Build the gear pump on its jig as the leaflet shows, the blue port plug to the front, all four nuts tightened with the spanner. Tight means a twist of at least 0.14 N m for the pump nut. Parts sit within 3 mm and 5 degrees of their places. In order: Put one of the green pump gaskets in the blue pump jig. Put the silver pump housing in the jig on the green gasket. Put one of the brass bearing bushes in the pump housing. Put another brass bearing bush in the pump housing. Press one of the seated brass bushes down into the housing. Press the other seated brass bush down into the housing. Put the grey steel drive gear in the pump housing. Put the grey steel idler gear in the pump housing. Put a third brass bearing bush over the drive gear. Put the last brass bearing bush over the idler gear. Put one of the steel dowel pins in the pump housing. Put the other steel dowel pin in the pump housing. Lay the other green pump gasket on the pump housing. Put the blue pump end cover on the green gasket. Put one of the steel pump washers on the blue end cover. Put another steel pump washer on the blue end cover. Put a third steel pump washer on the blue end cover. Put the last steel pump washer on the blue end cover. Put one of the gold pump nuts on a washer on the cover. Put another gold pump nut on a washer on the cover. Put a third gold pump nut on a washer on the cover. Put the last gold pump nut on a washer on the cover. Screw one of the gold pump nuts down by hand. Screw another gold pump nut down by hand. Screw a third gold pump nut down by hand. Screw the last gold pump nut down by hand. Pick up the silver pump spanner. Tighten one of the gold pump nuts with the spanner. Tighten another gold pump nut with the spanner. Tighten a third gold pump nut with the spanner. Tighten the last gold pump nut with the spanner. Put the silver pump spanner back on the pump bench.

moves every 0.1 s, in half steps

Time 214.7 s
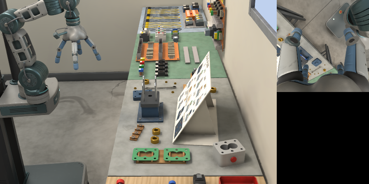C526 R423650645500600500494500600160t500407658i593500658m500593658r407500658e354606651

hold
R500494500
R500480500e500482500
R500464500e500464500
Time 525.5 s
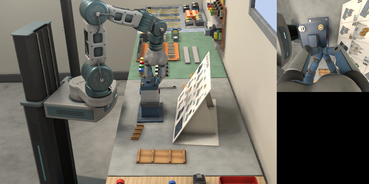C526 R509680641496600507552508415004t500489657i512500657m500512658r488500658e452588608

R501506502495614509500e505502496
R499506503495612509500
R498506501494612507500
R501506502495612509500t500501499
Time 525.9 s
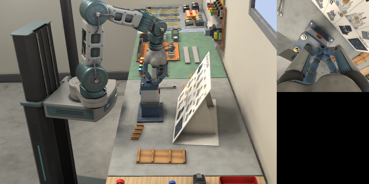C526 R509680641495600506473505404003t500490657i511500657m500512657r489500658e452588608

R498506501495606509500
R498506501498568505500r504500497
R498506501499526503500r504500498
R498506501500506500500t500499500r503500498
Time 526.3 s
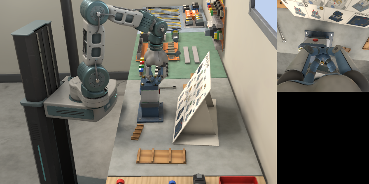C526 R509680641495600507429501429003t500489657i511500657m500512657r489500657e452588608

hold
R498504501500492500500
R499492503501454497500i498500500r502500499
R499480503504414494500
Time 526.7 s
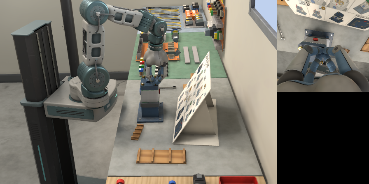C526 R509679641495600506440502420004t500488657i512500657m500511657r490500657e452588608

R500482500506392493500m500499500r500500499
R499492498506388493500t500500501i500500499m500501500r499500500
R500498500506388493500i500500499r499500500
R500500500506390493500t500501500
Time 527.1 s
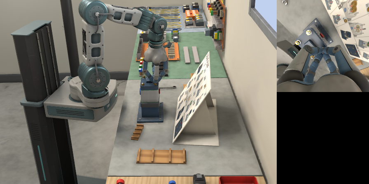C526 R509677641495600507516507402007t500487658i513500658m500513658r488500657e451588607

R500500500506390493500m500499500
R500500500506388493500
R500500500506388493500i499500500
R500500500505388491500
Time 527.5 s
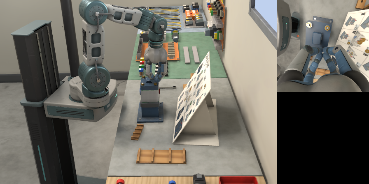C526 R509677641495600507584508446006t500488658i513500658m500513658r487500657e451588607

R500502500505388491500r501500500
R500500500506390493500
R500500500506390493500
R500500500506388493500r501500500
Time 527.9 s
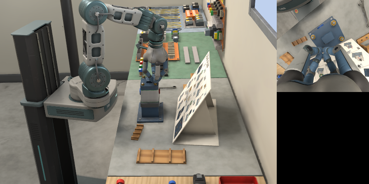C526 R509677641495600507597503525006t500488658i513500658m500513658r488500657e451588607

R500500500505388491500
R500500500505390491500
R500500500506390493500
R500500500506388493500
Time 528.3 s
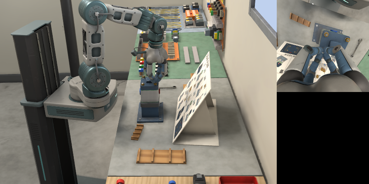C526 R509677641495600507547496588006t500488658i513500658m500513658r488500658e451588607

R500500500505388491500
R500500500505388491500
R500500500505388491500
R501500502505390491500
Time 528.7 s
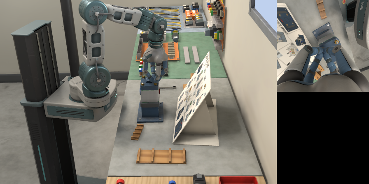C526 R509677641495600507466492594006t500488658i513500658m500513658r488500658e451588607

R500500500506390493500
R500500500506388493500
R500500500505388491500
R500502500505388491500
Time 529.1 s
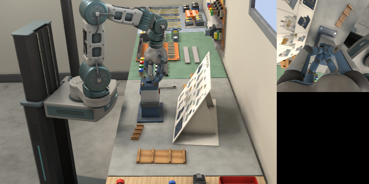C526 R509677641495600507408492538006t500488658i513500658m500513658r488500658e451588607

R500508500505388491500
R500516500506404493500
R500518500502482499500
R500514500497564503500
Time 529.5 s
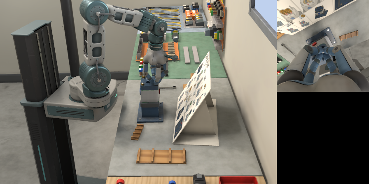C526 R509680641495600507401496485006t500488658i513500658m500513658r488500658e452588608

R500508500494604507500
R498506501495612509500
R498506501495612509500t500501499i498500499m500498499
R498506501493612509500t500502499
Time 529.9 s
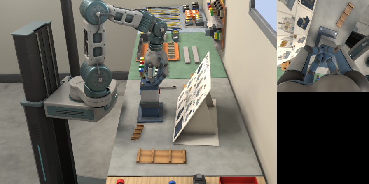C526 R509680641495600507420492559006t500487658i513500658m500513658r488500658e452588608

R499506503493614509500
R499504503495614509500
R498504501495612509500i497500499m500498498r502500499
R498504501495612509500e500504496
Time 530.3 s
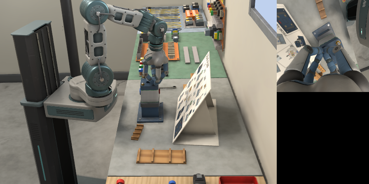C526 R509680641495600507489493599006t500487658i513500658m500512658r488500658e452588608

R499504503495614509500t500503499m500497499
R496504502494614507500m500498500r502500500
R499506503495612509500i497500499m500499500
R499504503495612509500i497500499m500499500
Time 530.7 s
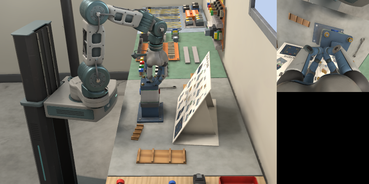C526 R509680641495600507566498575005t500488658i512500658m500512658r487500658e452588608

R498504501495612509500r503500499
R499506503495614509500i497500499r504500499
R499504503495614509500t500503499m500498499r504500498
R499504503495612509500i497500499
